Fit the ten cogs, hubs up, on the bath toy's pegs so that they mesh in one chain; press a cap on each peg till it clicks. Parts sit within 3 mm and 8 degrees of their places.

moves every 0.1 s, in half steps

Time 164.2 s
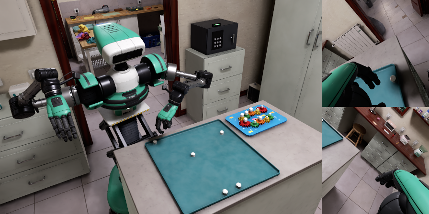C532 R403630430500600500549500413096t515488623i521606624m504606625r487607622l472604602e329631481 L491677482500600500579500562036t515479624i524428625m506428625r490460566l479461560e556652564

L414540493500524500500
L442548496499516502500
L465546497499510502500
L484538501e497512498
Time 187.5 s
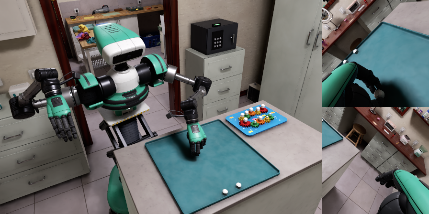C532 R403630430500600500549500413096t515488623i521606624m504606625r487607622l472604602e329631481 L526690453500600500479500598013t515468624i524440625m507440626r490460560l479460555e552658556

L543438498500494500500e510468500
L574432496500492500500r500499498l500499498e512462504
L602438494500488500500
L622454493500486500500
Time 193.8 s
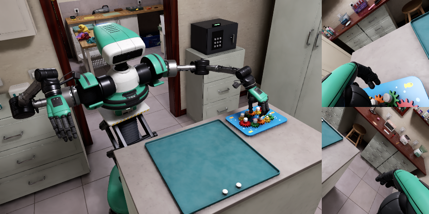C532 R403630430500600500548500413096t515488623i521606624m504606625r487607622l472604602e329631481 L614675501500600500431500572037t515479624i524427626m506428626r490458564l479462558e557643591

Ll500500501 B506493481
B510488463
B513484450
Ll500499501 B514483448
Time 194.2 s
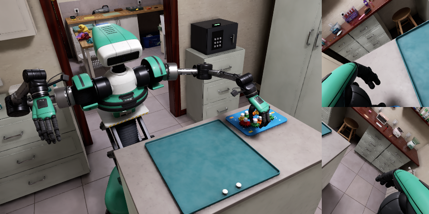C532 R390629428500600499540500408096t515488623i521606624m504606625r487607622l472604602e321631486 L607676479500600500438500579037t515479624i524427626m506428626r490459566l479462559e558643574

B512485457
B507491475
hold
hold
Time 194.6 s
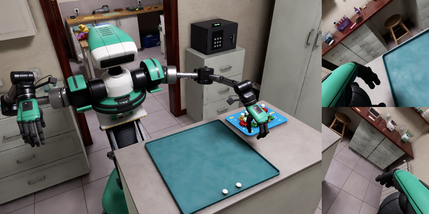C532 R377630426500600500533500405096t515488623i521606624m504606625r487607622l472604602e313631490 L598675459500600501445499583037t515479624i524427626m506428626r490459566l479461560e557643559

hold
hold
hold
L498498499
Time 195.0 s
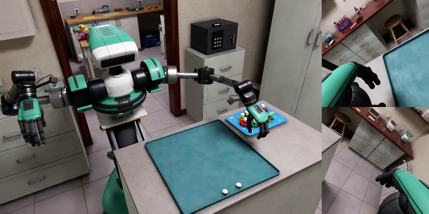C532 R378630426500600500533500405096t515488623i521606624m504606625r487607622l472604602e314631490 L598676460500600500445500583037t515479624i524427626m506428626r490459566l479461560e557643559

hold
hold
hold
hold
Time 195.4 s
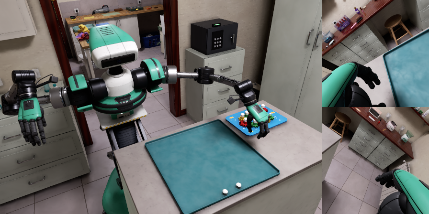C532 R378630427500600500533500405096t515488623i521606624m504606625r487607622l472604602e314631490 L598675460500600500445500583037t515479624i524427626m506428626r490459566l479461560e557643559

L493500493
L486500482
L472504463500502500500
L459506447
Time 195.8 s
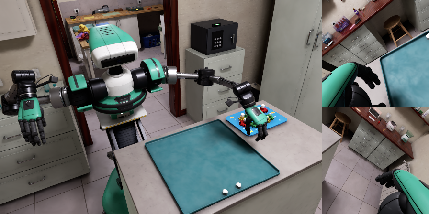C532 R378629427500600499533500405096t515488623i521606624m504606625r487607622l472604602e314631490 L594676455500600500445500584037t515479624i524427626m506428626r490459566l479461560e557644556

L444508426500502500500
L432510413
L424514402500502500500
L421514400498504499500
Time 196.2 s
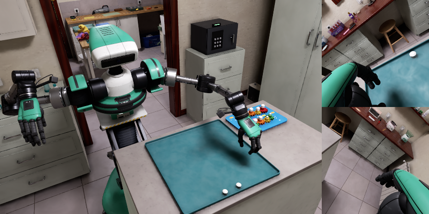C532 R378630427500600500533500405096t515488623i521606624m504606625r487607622l472604602e314631490 L580679436500600501447499585037t515479624i524427626m506428626r490459566l479461560e555648541

L421516400e472506412
L421516400500502500500e465502411
L424516400500504500500e457502408
L424522402e449504413
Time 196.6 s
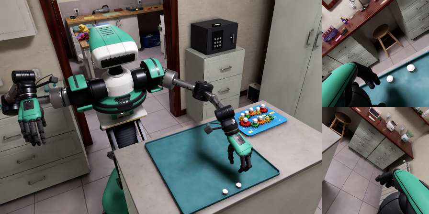C532 R378630427500600500533500405096t515488623i521606624m504606625r487607622l472604602e314631490 L564682415499600501449499586037t515479624i524427626m506428626r490459566l479461560e548649522

L432522413498502499500e449500423
L442520427498502499500
L456520442
L465520456
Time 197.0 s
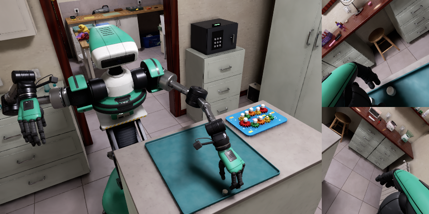C532 R378630427500600500533500405096t515488623i521606624m504606625r487607622l472604602e314631490 L553686402500600501450499586037t515479624i524427626m506428626r490459566l479461560e537648507

L478518472
L490514486
hold
L498502499
